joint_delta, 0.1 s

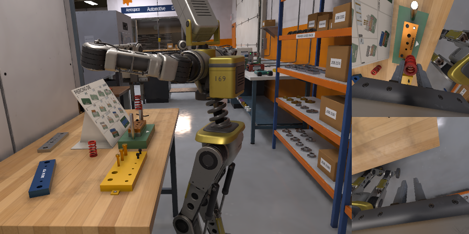R joints 123 85 -107 117 100 -103 12, 336 -385 1083, 0 0 -100, 34 -94 0, 18. L joints 107 51 -91 135 107 -91 18, 296 157 1068, 0 -1 -100, -91 -41 0, 30. Torso joints 450. Base. Camera -426 1117 1283, 47 -85 -25, -88 -47 -4

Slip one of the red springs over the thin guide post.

R500500500500500500500500 L516597522511529453423470 B500500500
